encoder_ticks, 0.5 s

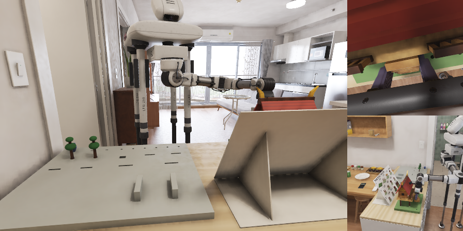R joints -99 83 90 108 -84 -84 6, 611 328 74, 13 -4 -99, -26 -97 0, 44. Torso joints 679. Base. Camera 1195 -348 344, -91 34 -23, 35 94 -1
924,2993,3072,3276,1088,1090,2117,44,679,0,0,2048

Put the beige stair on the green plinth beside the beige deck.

923,2983,3082,3274,1100,1096,2120,34,679,0,0,2048
